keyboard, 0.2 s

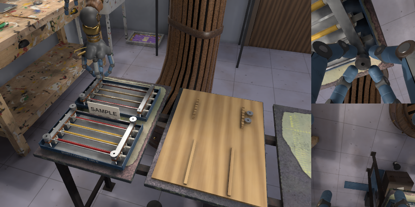R -420 494 1440, 0 100 0, 63 0 -77, 195, tips 0 -110 179, 109 0 179, 0 109 179, -109 0 179. L -276 662 1001, 0 100 1, -100 0 -7, 35, tips 0 27 179, 27 0 179, 0 -27 179, -27 0 179. Camera 730, 0 65 76, 100 1 0

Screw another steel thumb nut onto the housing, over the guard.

L> q21
